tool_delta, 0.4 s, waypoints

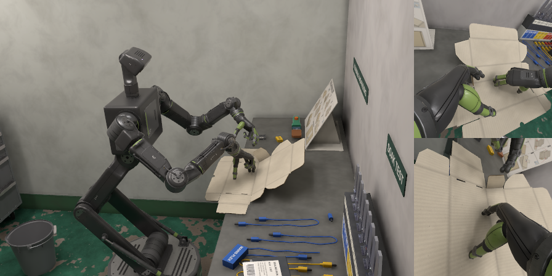R 101 971 1779, 3 99 -13, 73 7 68, 96, tips 15 -13 123, 23 98 126, 7 108 126, -10 40 66, -21 39 60. L 118 871 1926, -31 67 -68, -95 -20 24, 86, tips 15 5 124, 24 -95 126, 6 -98 125, -9 -40 66, -21 -39 60. Base. Camera 992, -3 40 92, 100 7 0

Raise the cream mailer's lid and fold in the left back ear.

R496479492507501495498t500501500i501502500m501489501r499500500l500500500 L473509484506486530465t500480500i500517500m500518500l500500500 B500500500
